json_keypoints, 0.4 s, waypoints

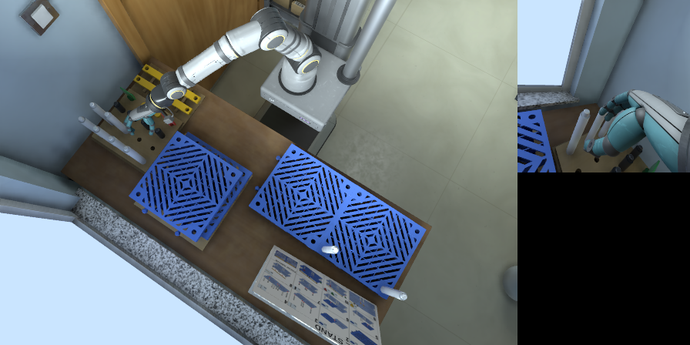R 583 -292 241, 44 8 -89, 55 -81 20, 45, tips 13 11 104, 18 68 105, 3 68 105. Base. Camera 677 234 1264, -18 -13 -98, -55 83 -1
{"arm": {"points": [530.1, -302.0, 348.3, 565.7, -265.6, 234.9, 601.0, -318.2, 247.5], "thumb": [12.8, 10.7, 104.5], "index": [18.1, 67.8, 104.9], "middle": [3.0, 67.9, 104.9]}, "base": [0.0, 0.0, 0.000]}

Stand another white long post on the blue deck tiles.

{"arm": {"points": [527.8, -439.0, 328.5, 583.8, -414.3, 220.4, 596.2, -476.7, 231.9], "thumb": [12.9, 10.6, 104.5], "index": [18.1, 68.0, 104.9], "middle": [3.1, 67.4, 104.8]}}
